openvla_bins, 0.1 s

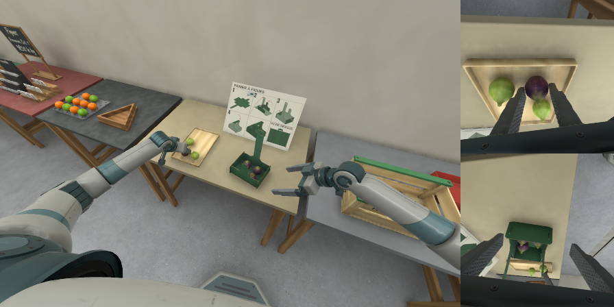R 226 115 744, -53 18 83, -60 61 -52, 128. L -254 -15 963, 12 13 98, -98 -16 14, 45. Base. Head 13 49. Camera 1555, 0 -65 -76

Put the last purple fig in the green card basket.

128 128 128 128 128 128 255 128 126 125 128 128 128 87 128 128 128 128 128
